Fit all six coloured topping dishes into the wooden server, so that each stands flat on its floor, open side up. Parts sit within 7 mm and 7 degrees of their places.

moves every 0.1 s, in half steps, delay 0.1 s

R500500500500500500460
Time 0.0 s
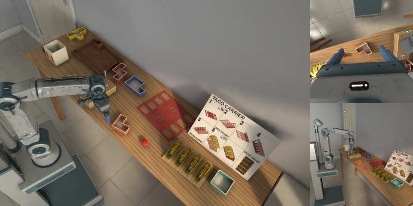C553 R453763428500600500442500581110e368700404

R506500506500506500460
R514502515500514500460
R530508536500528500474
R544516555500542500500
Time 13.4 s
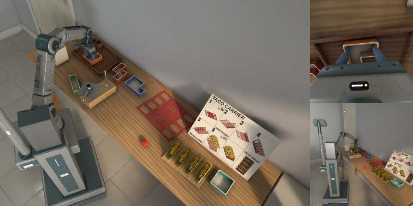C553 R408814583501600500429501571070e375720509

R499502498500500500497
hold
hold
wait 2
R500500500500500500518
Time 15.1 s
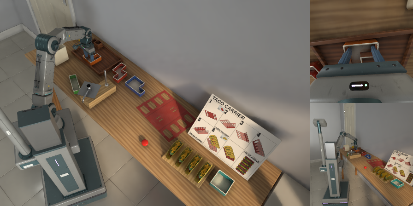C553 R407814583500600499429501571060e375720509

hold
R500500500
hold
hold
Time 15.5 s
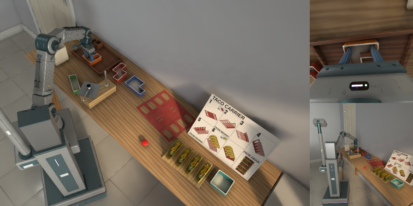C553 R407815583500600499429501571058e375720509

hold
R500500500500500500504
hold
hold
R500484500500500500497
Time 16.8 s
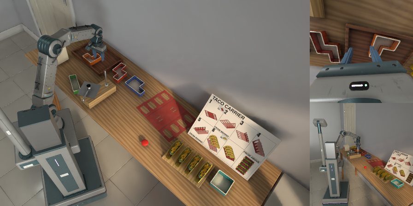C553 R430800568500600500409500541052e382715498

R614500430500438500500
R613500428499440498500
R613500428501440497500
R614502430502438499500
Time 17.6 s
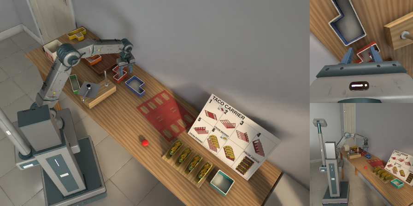C553 R479801537499600500412499453052e407719489

R578520451501448497500
R549522469500462500500
R525520484500476500500
R510512496
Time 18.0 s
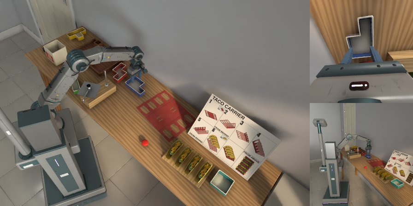C553 R493805528499600500432499427052e418725486

R502504499
hold
hold
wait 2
R499514503
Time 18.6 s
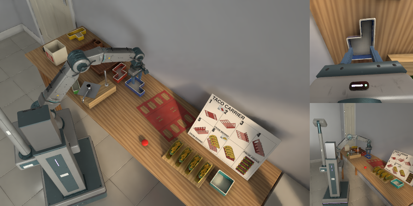C553 R494806528500600500434500425052e419726485

R499530503500502500500
R499544503
R500544500500502500500
R500538500
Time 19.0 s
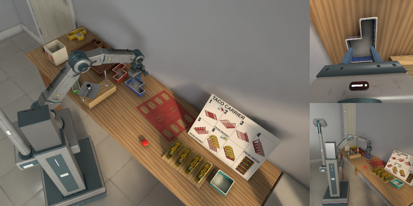C553 R494812528500600500433500426052e420727486

R500528500500500500524
R500516500
R500506500
hold
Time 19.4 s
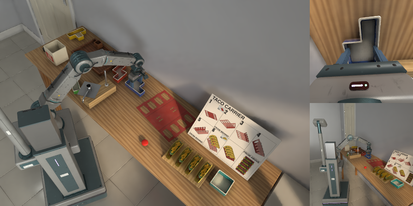C553 R494818528500600500433500426071e422729487

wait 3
R500494500
R498482501502502499500
R496460505502508499500
R489442512500516500500
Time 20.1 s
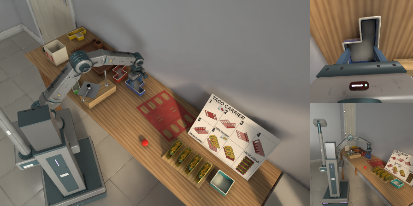C553 R494816528500600500432500427070e421728487

R478440526500538500500
R468446539500562500500
R459456547498576501500
R456468554498580501500
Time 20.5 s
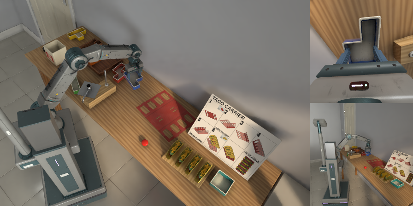C553 R488804535500600500411500454070e416725489

R454476558500582500500
R451482557500584500500
R451488557498584501500
R450490560498582501500
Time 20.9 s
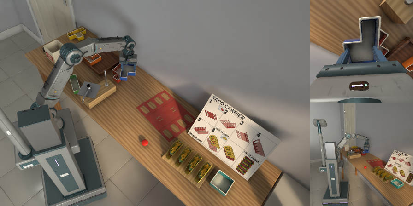C553 R480800545500600500400500506070e408724496

R450494560500582500500
R449496558500584500500
R451498557500584500500
R450498560501582502500
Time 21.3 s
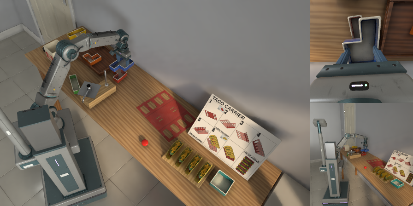C553 R468799560501600500427501568070e401725503

R450498560501582502500
R452500559498584501500
R450500560498584501500
R450500560500582500500
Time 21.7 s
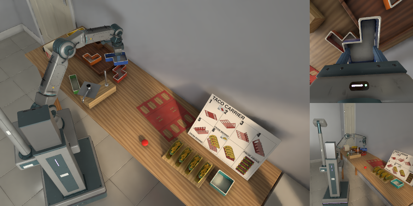C553 R457799573500600500480500598070e395728511

R451500557500582500500
R453504556500582500500
R460506552500578500500
R467506542500570500500
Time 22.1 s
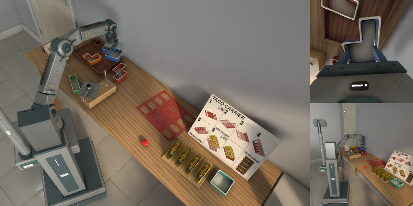C553 R447799585500600500540500592070e389733519

R478508526500552500500
R487508513500532500500
R496504505500514500500
hold
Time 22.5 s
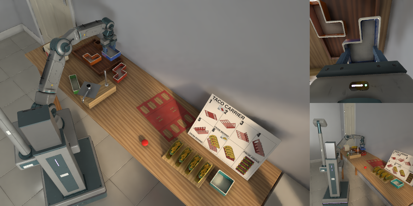C553 R443801590501600500568500573070e386737524

hold
hold
R497504502501502502500
R496512505
R498522504500502500500
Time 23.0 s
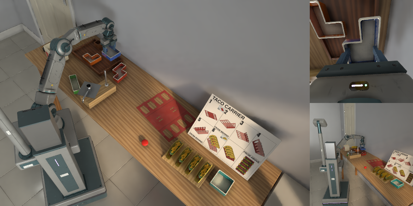C553 R443801591500600500568500573070e386737524

R498530501
R499534498
R498532497
R498528497
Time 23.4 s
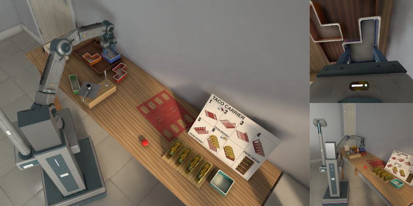C553 R442807591500600500569500572070e385738525

R499524498
R501518497
R502510499500500500490
R502504499500500500490
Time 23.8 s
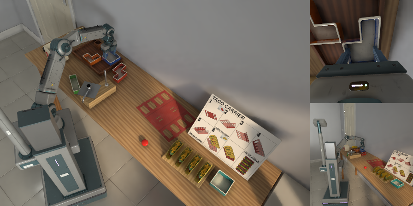C553 R442814591500600500569500572070e385739526

R502504499
hold
hold
hold
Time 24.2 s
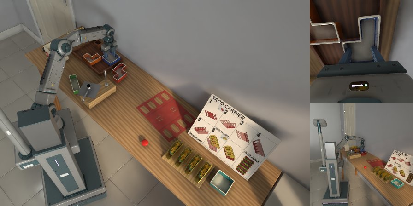C553 R443814591500600500569500572060e385739526

R500486500500500500503
R501466497
R510436482502500499495
R521420463
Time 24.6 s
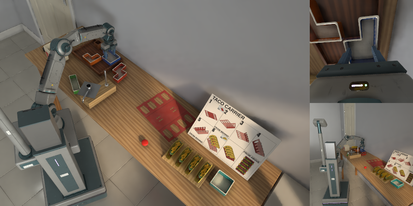C553 R443811590500600500569500572063e385738525

R540438429500502500500
R556468402498504501493
R567490386498504501500
R568496383500504500500
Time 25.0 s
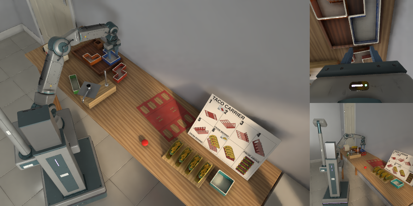C553 R452799574500600500570500571052e387729517

R566500384500504500500
R566500384500506500500
R569500385
R568500383500504500500
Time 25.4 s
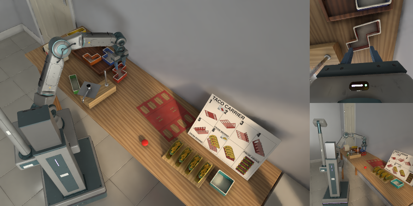C553 R465799552500600501573500569052e391722507

R566500384500504500500
R567500386499506498500
R567500386
R569498385500504500500
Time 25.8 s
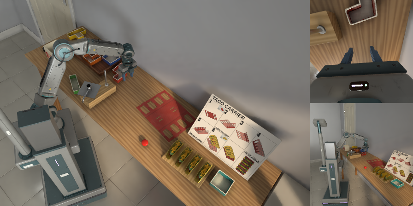C553 R479799527500600501575500566052e398720499

R568498383500506500500
R568500383
R566502387500504500500
R565500390500506500500
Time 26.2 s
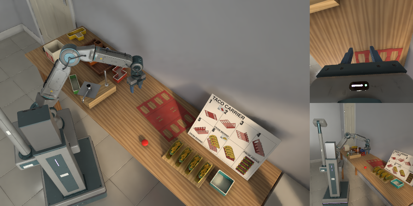C553 R494798502500600500577500564052e408721492

R558500401
R547500418499504498500
R533500444
R519500467500502500500
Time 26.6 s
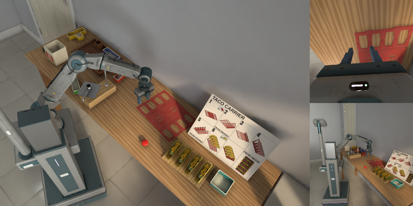C553 R507799479500600500579500561052e419726485

R509500485
hold
hold
hold
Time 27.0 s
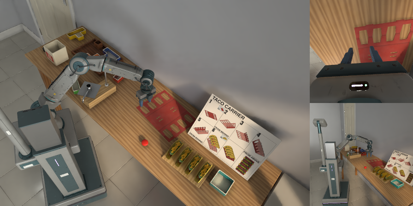C553 R509799476500600500579500561052e422727483

hold
hold
B495500504
B485500511
B474500520
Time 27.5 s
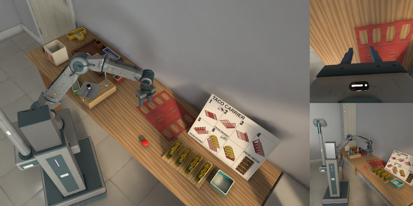C553 R509798476500600500579500561052e422727483

B464499527
R500500500 B455499535
B447498540
R500500500 B441498544
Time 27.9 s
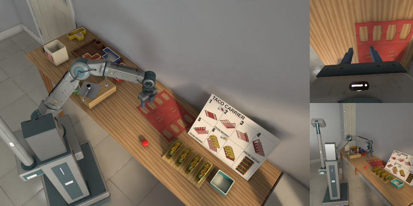C553 R512798473500600500574500568052e424727473

B436497548
B433497550
B432496551
B432497550
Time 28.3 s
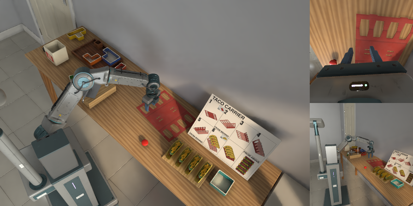C553 R517798469500600500564500576052e430727457

B433497548
B437497545
B443497543
B450498537
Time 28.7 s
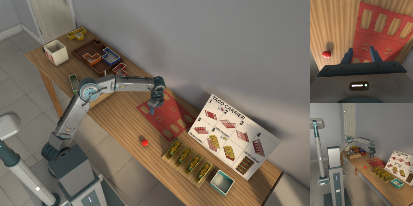C553 R524798464500600500551500586052e440727440

B458498529
B467499523
R498500501 B477499516
R500500500 B487499508
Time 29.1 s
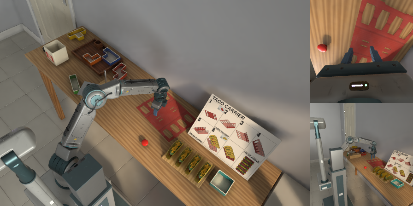C553 R528799462500600500543500590052e447727430

B493499501
B489499493
B476500485
B462500477
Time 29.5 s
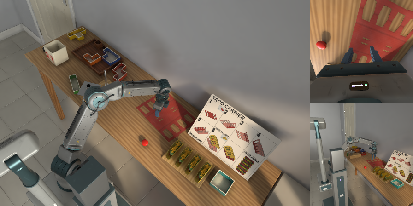C553 R532799459500600500543500590052e450727427

R506500494 B451501470
B443501465
B438502461
B436502460
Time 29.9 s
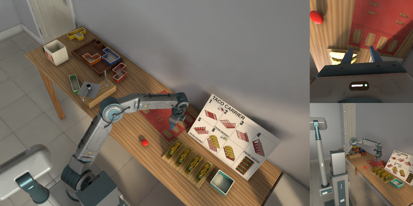C553 R555799435500600500551500586052e469727412

B437503461
B441502464
B447502469
B457502475
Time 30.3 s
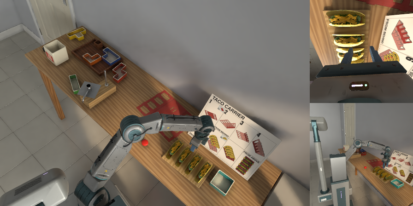C553 R582799402500600500559500580052e494727388

B469501481
R497500502 B482501490
hold
hold
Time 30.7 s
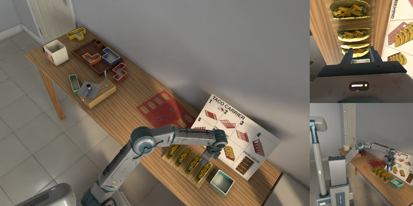C553 R592799387500600500563500577052e506727374

hold
hold
hold
hold
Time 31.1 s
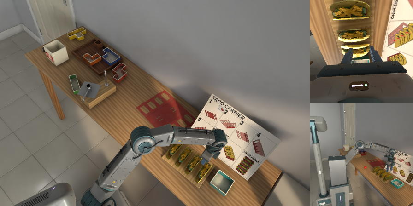C553 R592799387500600500563500577052e505727374

R510500489 B500500500
R523500476
R543500456500502500500
R560500438
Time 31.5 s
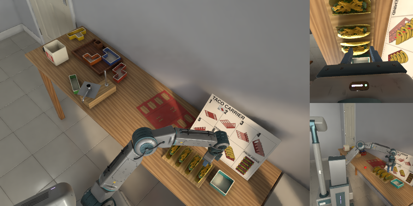C553 R595799384500600500563500577052e507728374

R575502424500502500500
R577506420500504500500
R566522432
R548538448502502499500
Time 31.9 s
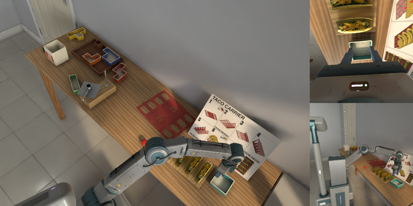C553 R610800368499600500565501576052e521736367

R526538474
R510528489
R502514499
hold
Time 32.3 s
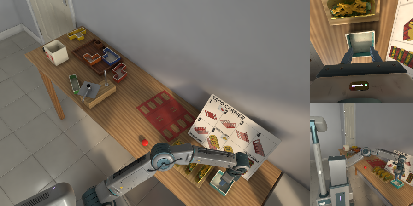C553 R615806363499600501565500576052e527741363

hold
hold
R499514498
R499532498500498500500
R500544500
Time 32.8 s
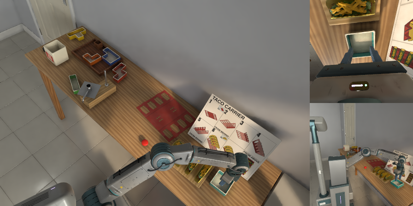C553 R615808363500600500565500576052e527742364

R500544500
R500538500
R500528500499500498524
R500516500
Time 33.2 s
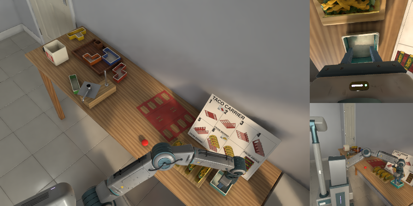C553 R615816363500600500565500576052e528744365

R500506500
hold
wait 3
R500492500
R500478500
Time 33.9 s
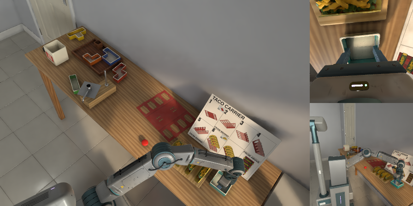C553 R615819363500600500565500576070e528744365

R500452500
R500430500
R499416498
R499412498500498500500
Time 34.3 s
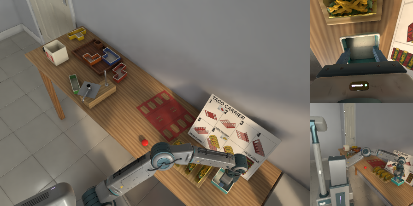C553 R615810363500600500565500576070e527742364

R494410502500490500500
R484416508500480500500
R465430523500460500500
R447450532500440500500
